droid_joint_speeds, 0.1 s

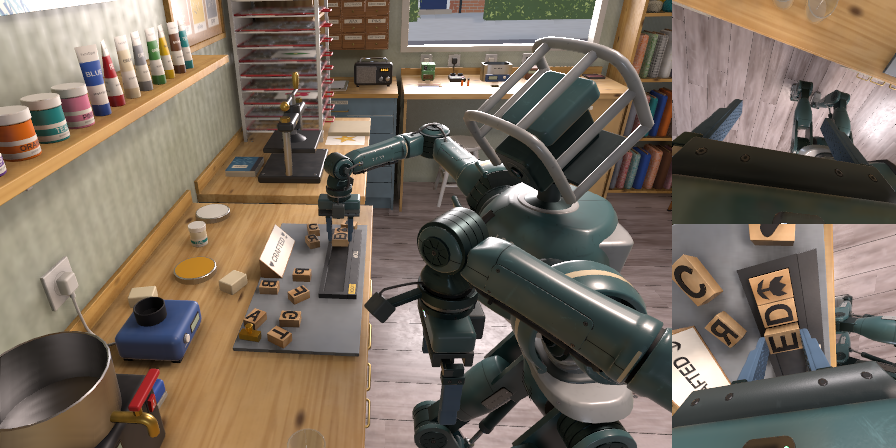R joints 118 76 -119 109 -84 86 -54, 403 -389 57, 0 1 -100, -100 9 0, 44. L joints 4 114 30 125 -50 101 -135, 276 312 242, 0 0 -100, 0 -100 0, 110. Torso joints 331. Base. Camera 398 768 721, 1 -88 -48, -100 0 -2

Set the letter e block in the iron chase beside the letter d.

[-0.06, 0.02, -0.02, 0.00, -0.05, -0.07, -0.02, 0.70, 0.00, 0.00, 0.00, 0.00, 0.00, 0.00, 0.00, 0.00, 0.000, 0.000, 0.000, 0.00]
